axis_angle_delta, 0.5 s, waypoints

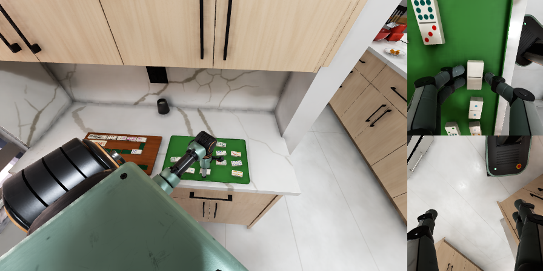R 228 -272 118, 0 -10 -100, 5 99 -10, 126, tips 0 -75 146, 12 74 147, -12 74 147. L 429 306 24, 0 0 -100, -85 -53 0, 33, tips 0 25 146, 12 -26 146, -12 -25 147. Base. Head 40 50. Camera 111 49 783, 49 42 -76, 64 -77 0

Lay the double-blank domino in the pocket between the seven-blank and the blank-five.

right position: 0.0 0.1 0.0; rotation: 0.08 -0.97 -0.22 0.8; index: 0.0 0.0 0.0; middle: 0.0 0.0 0.0
left position: 0.0 0.0 0.2; rotation: 0.12 -0.98 0.15 0.3; gripper: 0.9; thumb: 0.0 -0.7 0.0; index: 0.0 0.8 0.0; middle: 0.0 0.5 -0.1
base: -0.1 0.1 0.0
head: -0.1 0.0
